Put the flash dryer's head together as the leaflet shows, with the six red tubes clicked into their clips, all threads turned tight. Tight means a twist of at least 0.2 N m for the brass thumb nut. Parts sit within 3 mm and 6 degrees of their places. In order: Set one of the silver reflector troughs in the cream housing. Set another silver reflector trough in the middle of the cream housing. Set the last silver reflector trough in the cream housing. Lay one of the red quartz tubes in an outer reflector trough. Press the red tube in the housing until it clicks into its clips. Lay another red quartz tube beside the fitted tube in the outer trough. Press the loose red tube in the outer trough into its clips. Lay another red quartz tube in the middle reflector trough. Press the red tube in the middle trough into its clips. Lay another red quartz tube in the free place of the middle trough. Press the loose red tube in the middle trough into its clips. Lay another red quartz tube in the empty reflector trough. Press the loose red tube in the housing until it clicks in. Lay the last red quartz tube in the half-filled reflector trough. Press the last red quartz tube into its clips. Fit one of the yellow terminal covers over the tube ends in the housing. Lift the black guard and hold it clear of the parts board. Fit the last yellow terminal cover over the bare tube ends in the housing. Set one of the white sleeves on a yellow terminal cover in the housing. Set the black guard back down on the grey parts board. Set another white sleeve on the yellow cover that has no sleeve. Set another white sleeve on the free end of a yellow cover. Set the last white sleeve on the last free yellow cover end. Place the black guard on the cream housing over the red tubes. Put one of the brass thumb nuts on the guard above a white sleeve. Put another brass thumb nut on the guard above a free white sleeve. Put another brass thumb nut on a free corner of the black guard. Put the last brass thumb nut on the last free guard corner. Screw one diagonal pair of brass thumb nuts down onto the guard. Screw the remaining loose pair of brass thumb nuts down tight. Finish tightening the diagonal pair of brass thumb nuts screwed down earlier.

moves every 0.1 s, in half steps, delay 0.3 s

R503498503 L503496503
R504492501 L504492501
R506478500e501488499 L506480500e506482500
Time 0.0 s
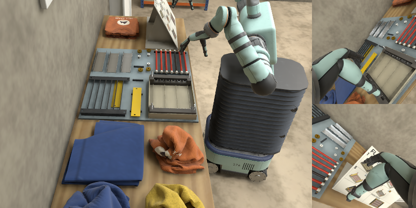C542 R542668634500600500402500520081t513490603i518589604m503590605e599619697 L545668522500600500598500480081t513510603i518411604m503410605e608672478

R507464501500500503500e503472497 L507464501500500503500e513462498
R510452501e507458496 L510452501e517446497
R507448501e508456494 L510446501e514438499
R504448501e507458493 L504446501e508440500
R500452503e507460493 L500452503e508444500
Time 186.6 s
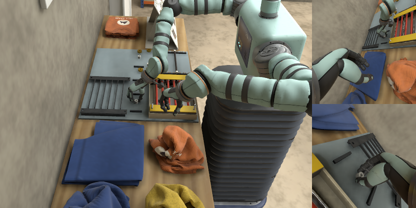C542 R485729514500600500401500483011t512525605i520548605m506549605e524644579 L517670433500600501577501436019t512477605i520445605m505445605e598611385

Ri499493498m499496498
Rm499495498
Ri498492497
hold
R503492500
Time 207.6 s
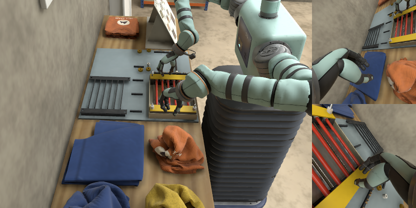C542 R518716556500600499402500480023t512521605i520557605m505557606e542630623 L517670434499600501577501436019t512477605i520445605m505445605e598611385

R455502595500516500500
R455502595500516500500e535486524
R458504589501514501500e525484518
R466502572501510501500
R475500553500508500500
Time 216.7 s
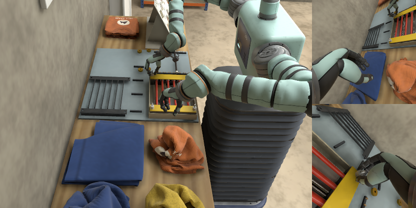C542 R504718555498600499400498500011t512528605i521555606m506550605e536631615 L517670434500600501577501436019t512477605i520445605m505445605e598612385

Rt500498500
hold
hold
R499462501i500499500 L482512525500494500500t500504500i500495501m500495500
R490432499t500497500i500502500m500503501e508446500 L462528547500488500500t500509500i500491501m500491500
R456442492t500492500i500507500m500508501 L447538560500484500500i500492500
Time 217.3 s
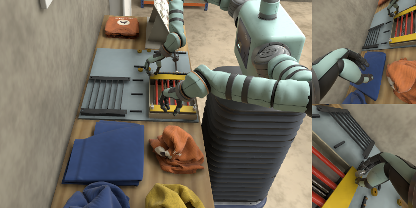C542 R504718555498600499400498500019t512524605i520556606m506555605e536631615 L517670434500600501577501436019t512477605i520445605m505445605e598612385

R419470485t500491500i500508500m500509500 L440542567499480501500
R400498481 L435546573499480501500
R397516481500500500500 L435544573499480501500i500499500
R396524482500500500500e467528445 L438544573500480503500
R397526481e468532437 L440544573500480503500
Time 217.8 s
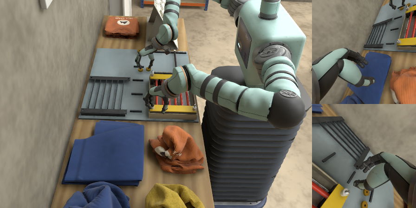C542 R492708552498600500400498500034t512516605i520562606m506563605e536623613 L504679447500600500585500447036t512485605i520437605m505436605e580622385

R397526481e469540433 L439544572500480503500
R400524481499500501500 L439544572500480503500
R417522483 L438546573499480501500
R439514489 L438544573499480501500
R470508497 L439546572500478503500
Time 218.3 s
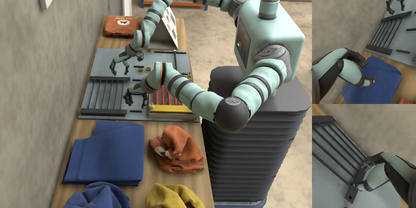C542 R460716546500600499400500500037t512514605i520564606m506564605e526632594 L485694468500600500594500465037t512486605i520436605m505436605e549640399

R494502500 L439544572500478503500
L440542573500480503500
R504496501500500500500 L439544572500480503500e457530605
L437546570500480503500
L439544569500482503500
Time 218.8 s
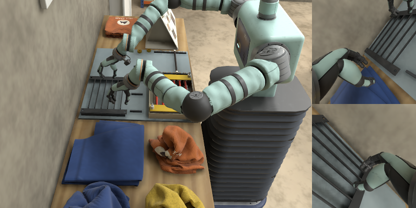C542 R451718544499600499400499500037t512514605i520564606m506564605e525638588 L469705485501600500598499482037t512486605i520436605m505436605e535650417

L451536556499484501500
L467522541500488503500
L484510520
L496502504500498503500
hold
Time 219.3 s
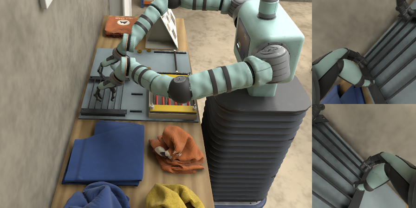C542 R451718544500600499400500500037t512514605i520564606m506564605e525638588 L453717503501600500600499498037t512486605i520436605m505436605e527657446

L504496498
hold
hold
hold
L503496497
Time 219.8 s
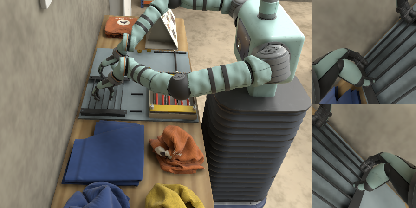C542 R451718544500600499400500500037t512514605i520564606m506564605e525637588 L451718504499600500600501500037t512486605i520436605m505436605e527658452

hold
L503496497
hold
hold
R504512498 L503512500
R506526497503500500500 L503526500
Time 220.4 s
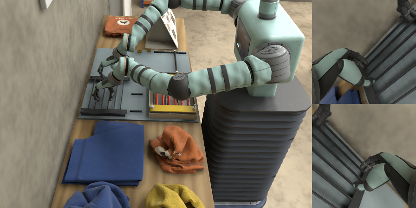C542 R452718544500600499400500500037t512514605i520564606m506564605e525637588 L451718504499600500600501500037t512486605i520436605m505436605e527658451

R503526497 L503526500
R503520500 L504518501500502500500
R504516498 L504516498
R503512500 L504514498500500500500
R503506500
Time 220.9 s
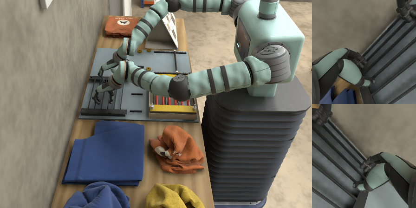C542 R452724544500600500400500500037t512514605i520564606m506564605e524642586 L451724504500600500600500499037t512486605i520436605m505436605e528661453

hold
L503496500
Rt501504500i500496500m500497500 Lt500496500i500503500m500503500
Rt501506500i500494500m500495500 Lt500494500i500505500m500505500
Rt500506500i500493500 Lt500494500i500505500m500505500
Rt500505500i500493500m500495500 Lt500494500i500505500m500505500
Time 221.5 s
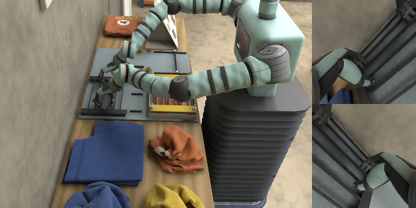C542 R452726544500600500400500500037t512514605i520564606m506564605e524644585 L451726504500600500600500499037t512486605i520436605m505436605e528662454

Rt500500499i500499499m500495500 Lt500499500i500501500m500501500
Rt500504499i499495499m500499500 Lt501492498i500503499m500503499
Rt501513497i499493498m500497498 Lt501484495i499507498m500506497
Rt502520495i499490497m499494497 Lt502480494i499509498m500509497
Rt502521494i499489497m499493497
Li499510498m500510497
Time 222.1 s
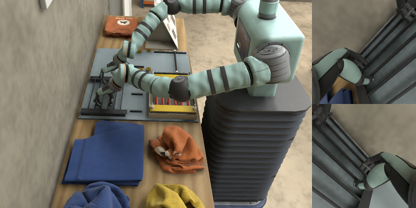C542 R452726544500600500400500500028t513518604i520558606m506559605e524644585 L451726504500600500600500499027t513481605i520441605m505441605e528662454

Rm500493498
hold
Ri498488497
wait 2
R504478501 L506480500
R509462503 L507462501
R520456505 L519454504
R534454510e505456527 L536454509
R554448518 L553448517
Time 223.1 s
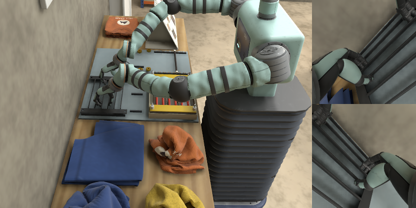C542 R452724544500600500400500500026t513520604i520558606m505559605e525641587 L452724504500600500600500499026t513480604i520441605m506441605e527661452

R569444523 L569444523e496474472
R579450527 L579448527
R585458530 L585458530
R587474532 L587474532
R590488532e530480553 L590486532
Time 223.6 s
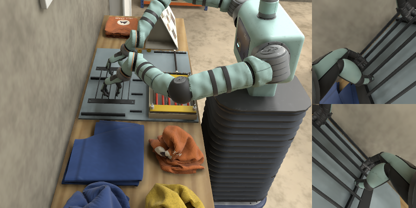C542 R462713547499600500400499500026t513520604i520558606m505559605e527629597 L462713508499600500600501499026t513480604i520441605m506441605e527657445

R593496532e530482547 L592494531
R593498532 L593498532
R592498531 L593498532499500499500
R589498531500500497500 L589498531e495500528
R573498524t501518495m500492497 L573498524
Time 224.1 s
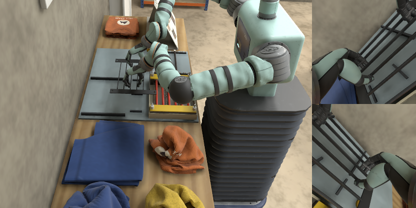C542 R485707556499600500400499500026t513520604i520558606m505559605e536621612 L485707516499600500600501499026t513480604i520441605m506441605e527655443

R553500517 L554498518
R529500507 L529496507
R510498501500500500500
hold
hold
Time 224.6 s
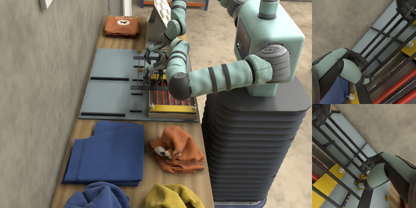C542 R506707564500600500400500500026t513520604i520558606m506559605e544621623 L506707524499600499600501499026t513480604i520441605m506441605e526656449

B499501500
B494507500
R504494498 L504496498 B484517500
B473528500
B466535501
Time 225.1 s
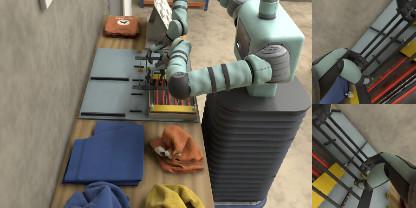C542 R507708564500600499400500501026t513520604i520558606m506559605e545622623 L507708524500600499600500499026t513480604i520441605m506441605e527656448

B465536501
B469532500
B477524500
B489512500
hold
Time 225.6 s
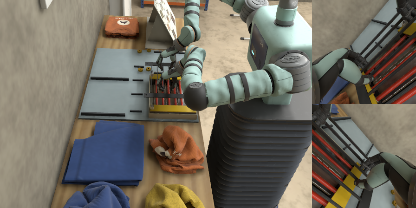C542 R522707548499600500400499500026t513520604i520558606m506559605e558621609 L522707508499600500600501499026t513480604i520441605m506441605e541656434

hold
hold
hold
hold
hold
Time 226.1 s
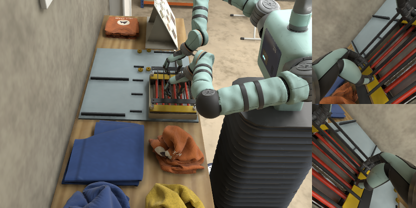C542 R526708543500600500400500501026t513520604i520558606m506559605e565622603 L526708503500600499600500499026t513480604i520441605m506441605e547656428

hold
hold
hold
hold
R503496500 L503496500
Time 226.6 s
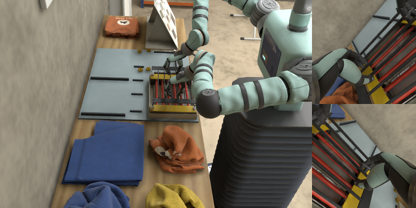C542 R527708542500600500400500500026t513520604i520558606m506559605e565621603 L527707502500600499600500499026t513480604i520441605m506441605e547656428

R500498503 L501500501
R499502504 L499502504
R499504504 L499504504
R499506501 L501506501
R501506499 L501506499
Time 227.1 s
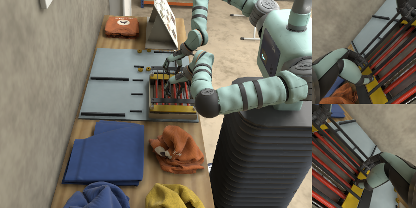C542 R527708543500600500400500500026t513520604i520558606m506559605e565622603 L527708503500600499600500499026t513480604i520441605m506441605e547656429

R503504497 L503504497
R503504497 L503504497
R503502497 L504502498
R503500500 L503500500
R503500500 L501500499
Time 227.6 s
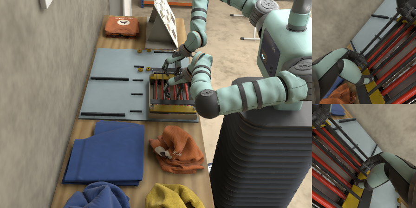C542 R526711544500600500400500500026t513520604i520558606m506559605e565624603 L526711504500600499600500499026t513480604i520441605m506441605e547658429

R501502499 L501502499
R501504499 L501504499
R503506500 L503504500
R503506500 L503504500
R503506500 L503506500
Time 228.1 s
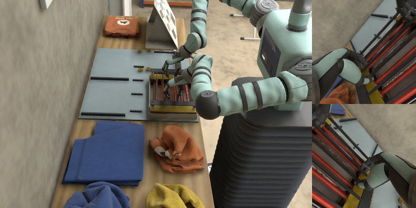C542 R526712544500600500400500500026t513520604i520558606m506558605e564625603 L526712504500600499600500499026t513480604i520441605m506441605e547659429

R503506500 L503508497
R501502499 L503504497
hold
hold
R504496498t502517496i499490498m499493498 L501498499t501483496i499509498m499508497
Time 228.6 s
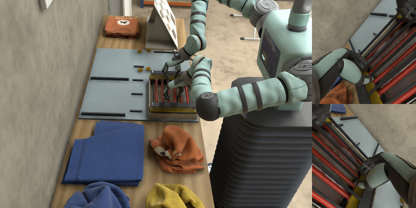C542 R526715544500600500400500500026t513520604i520558606m506558605e564627603 L526715504500600499600500499026t513480604i520441605m506441605e548661430

Rt501508498i500495499m500497499 Lt501492498i500504499m499504499
Rt500499500i500500499m501500500 Lt500501500i500499500m500499500
R501496499i500501500m500501500 L504494498
Rt500499500i499502500m500502500 Lt500501500i500498500m501498500
Rt500499500i500502500m500503500 Lt500501500i500498500m500498500
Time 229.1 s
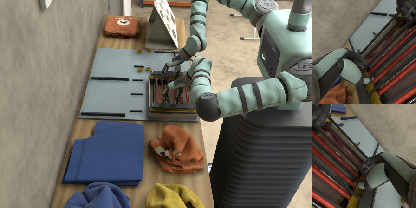C542 R526715544500600500400500500027t513519604i521558606m506559605e563627603 L526716504500600499600500499027t513481605i520441605m505441605e548661430

Rt500498500i500503500m500503500 Lt500503500i500497500m500497500
Rt500498500i500502500m500501500
Ri500502500 Lt500502500m500499500
hold
Rm499500500
Li500501500m499500500
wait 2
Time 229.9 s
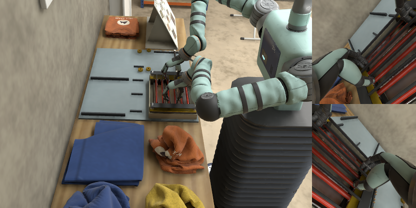C542 R526715544500600500400500500035t513516604i520563606m505562605e563627603 L526715504500600499600500499035t513484605i520437606m506437606e548661430

R499472504500496500500t500501500i500499500 L503468491
R493452510500490500500 L505442477500504500500
R488464516500478500500 L509442446500512500500
R484486520500466500500e525482520 L513452416500518500500
R478496523500462500500e523484516 L512456402500520500500
R478496526500462500500 L512458402500520497500
R478498529500462500500 L512460402500522497500
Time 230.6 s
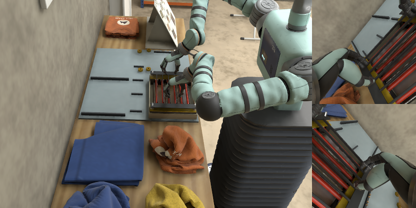C542 R524709546500600500400500492033t513516604i520562606m505562605e568622606 L527706498500600499600500495035t513485605i520438606m505437606e547656422

R476498529500462500500 L514458403500522500500
R478500529500462500500 L515458402500522500500
R480500528500462500500 L513458400499520499500
R477498528500462500500 L513458400499520499500
R471494528500462503500e463460446 L512458402500522500500
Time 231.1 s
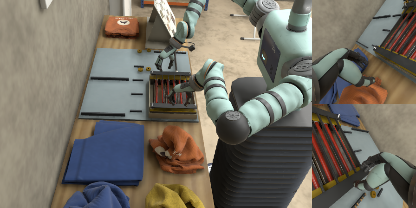C542 R517710555501600500411500454033t513516604i520562606m505562605e573616609 L530694470500600500596500474035t513485605i520438606m505437606e563645385

R474494528500462503500e472484463 L512458402500522500500
R481500529501462499500e481506482 L514458403499520499500
R481502532501462499500e484522493 L514458406499520499500
R478500532500462500500e487528499 L512458405500522500500
R477500531500462500500e486536501 L512458405500522500500
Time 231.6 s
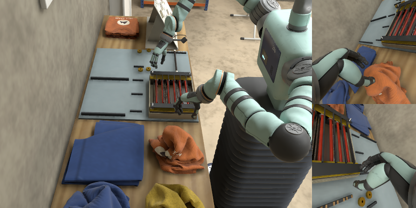C542 R510709562499600499431499427033t513516604i520562606m505562605e567609600 L533684445500600500590500457035t513485605i520438606m505437606e585632368

R478498529500462500500e489544503 L512458408500520500500
R478500529500462500500e486548501 L510466425500516500500
R478500529500462500500e486550498 L507476446500514500500
R480498525499462501500e484554496 L505484472
R485502522500464500500e483552489 L504494493
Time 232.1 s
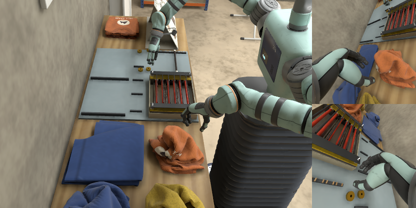C542 R504710570500600500462500408033t513516604i520562606m505562605e563617600 L537674419500600500580500440035t513485605i520438606m505437606e613615363

R488508519500472500500
R488514516500478500500
R491530513
R493540510
R499528504
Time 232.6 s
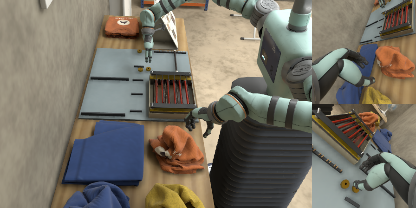C542 R498712577500600500496500400033t513516604i520562606m505562605e558633596 L537670412500600501576500436035t513485605i520438606m505437606e618612364

R501508501
hold
hold
R510512501501498501500
R517528502
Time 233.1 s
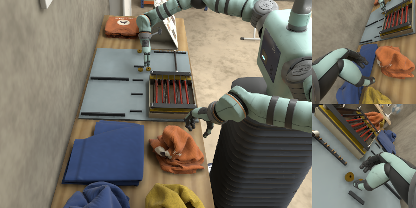C542 R496719579501600500499500400033t513516604i520562606m505562605e556639594 L537671412500600500576500435035t513485605i520438606m505437606e618612364

R516530501
R510524501
R506520500
R503516500501500501500
R504508498
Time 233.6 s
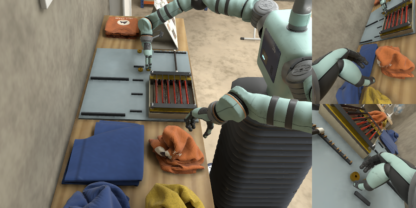C542 R499725579500600500500500400033t513516604i520562606m505562605e556642594 L537671412500600500576500435035t513485605i520438606m505437606e618612364

hold
hold
Rt500503500i500496500m500498500
Rt500505500i500494500m500496500
Ri500494500m500496500
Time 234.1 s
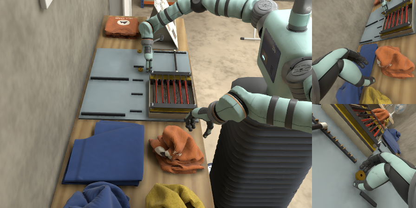C542 R499728579500600501500501400033t513516604i520562606m505562605e556644594 L537671412500600500576500435035t513485605i520438606m505437606e618612364

Rt500504500i500494500m500496500
Rt500504500i500494500m500496500
Rt500504500i500494500m500496500
Rt500499500i500499499m500496500
Rt500501500i499498499m501500500
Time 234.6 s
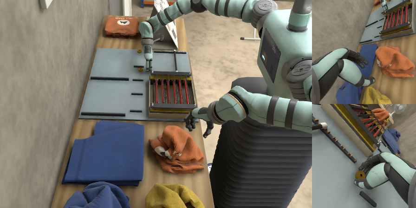C542 R499728579500600501500501400022t513521605i520555606m505557605e556644594 L537671412500600500576500435035t513485605i520438606m505437606e618612364

Rt501509498i499494498m500498499
Rt502517495i499491498m500495498
Rt502521493i498489497m499492497
hold
Ri498489496m500491496
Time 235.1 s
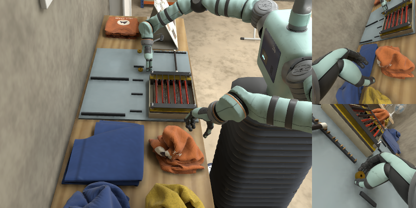C542 R499728579500600501500501400019t513522605i520552605m505555605e556644594 L537671412500600500576500435035t513485605i520438606m505437606e618612364

hold
hold
R507470498
R518446492500496500500
R547448478500486500500
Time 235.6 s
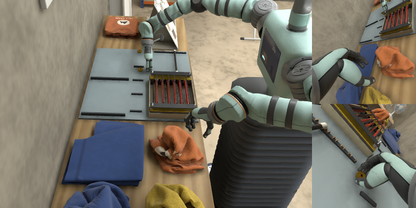C542 R499728579500600501500501400016t512524604i521551605m506555605e556644594 L537671412500600500576500435035t513485605i520438606m505437606e618612364

R574460465499478499500
R586466457499474499500
R589468454499474499500
R589470454499474499500
R588470456499474499500e529468522
